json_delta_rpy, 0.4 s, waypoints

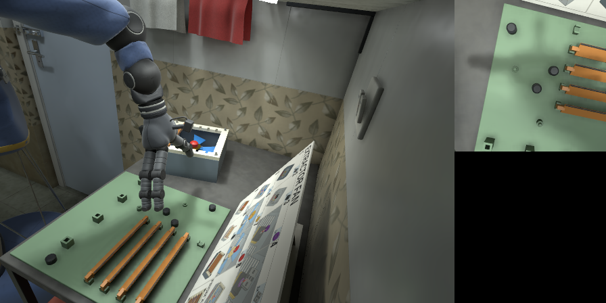R 416 -818 118, 17 -24 -96, -80 -60 1, 152, tips 0 -119 156, 15 118 160, -15 118 160. Base. Camera 142 -1279 521, 60 62 -50, 76 -65 11

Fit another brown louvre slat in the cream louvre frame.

{"arm": {"position": {"x": -85.6, "y": -125.6, "z": -48.2}, "rotation": {"roll": -0.8, "pitch": -0.3, "yaw": -4.3}, "thumb": {"thumb_x": 0.0, "thumb_y": -0.8, "thumb_z": -0.6}, "index": {"index_x": 0.0, "index_y": 0.5, "index_z": -0.8}, "middle": {"middle_x": 0.0, "middle_y": 1.0, "middle_z": -1.0}}, "base": {"forward": 0.1, "left": 0.0, "turn_left": 0.0}}
